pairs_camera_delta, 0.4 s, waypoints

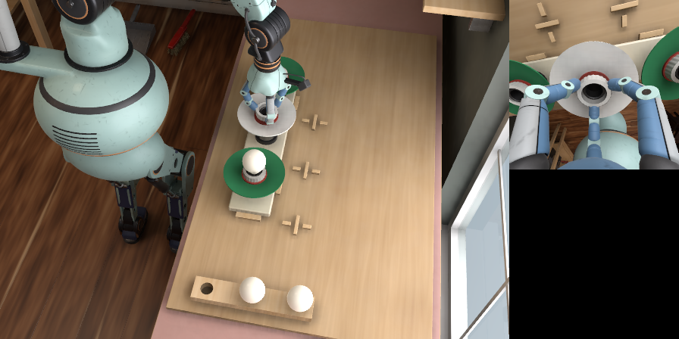R 30 -147 1406, 1 58 81, -78 51 -36, 46, tips 0 -31 145, 26 16 146, -27 16 146. Base. Camera 1187, -1 -59 -81

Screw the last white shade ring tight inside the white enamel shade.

rotation rx=+0.5 ry=+31.0 rz=+42.7 grip=-15 thumb thumb_x=+0 thumb_y=+16 thumb_z=-6 index index_x=-22 index_y=-12 index_z=-10 middle middle_x=+21 middle_y=-13 middle_z=-10
